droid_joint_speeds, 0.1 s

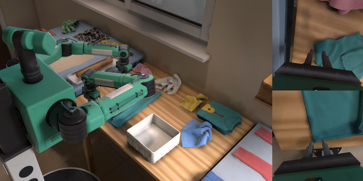R joints 87 0 -104 106 -97 77 -79, 385 118 50, -1 0 -100, 10 -100 -1, 30. L joints 78 30 -86 73 81 -85 48, 707 198 50, 0 -1 -100, 10 -100 1, 30. Torso joints 570. Base. Camera -235 -946 1114, 53 58 -62, 74 -68 0

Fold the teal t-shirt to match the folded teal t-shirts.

[-0.04, -0.01, -0.05, -0.01, -0.06, -0.03, 0.02, 0.73, -0.05, -0.04, -0.01, -0.05, -0.03, 0.05, -0.01, 0.73, 0.000, 0.000, 0.000, 0.00]
